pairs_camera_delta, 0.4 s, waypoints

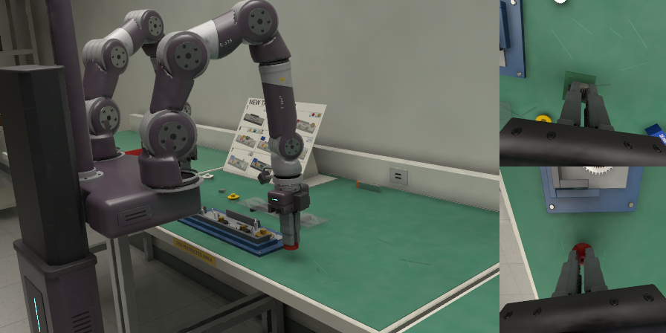R 96 166 1283, 7 97 24, 67 -23 70, 11. L -203 48 1732, 6 97 24, -62 -15 77, 12. Base. Camera 527, -6 -97 -24

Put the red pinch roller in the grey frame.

R: position x=-44 y=-44 z=+49 rotation rx=+0.2 ry=+2.2 rz=+0.9 grip=-10 | L: position x=+0 y=+0 z=+0 grip=-11 | base forward=+0 left=+0 turn_left=+0.0
